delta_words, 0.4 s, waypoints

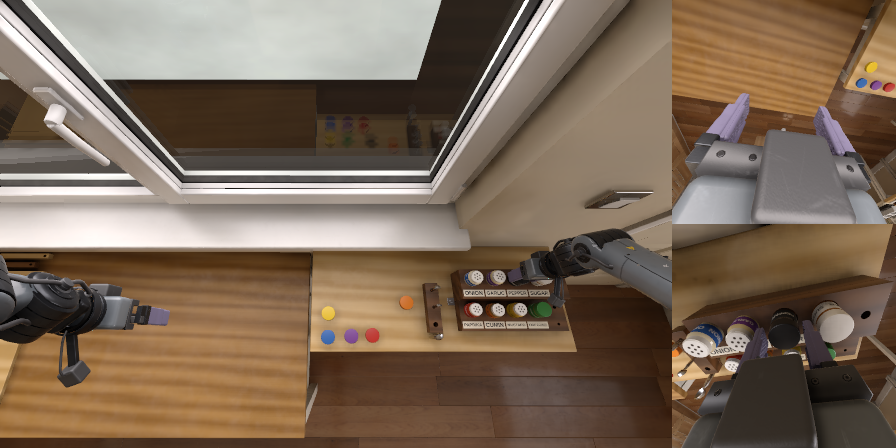R 549 867 171, 0 100 -1, 100 0 0, 52. L -388 600 39, 0 100 0, 100 0 0, 94. Base. Head 0 69. Camera 986, 0 93 36, 100 0 0

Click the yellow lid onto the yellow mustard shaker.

R left 32 up 32 near 5 tipaway 1 open 5 L right 0 B500500500
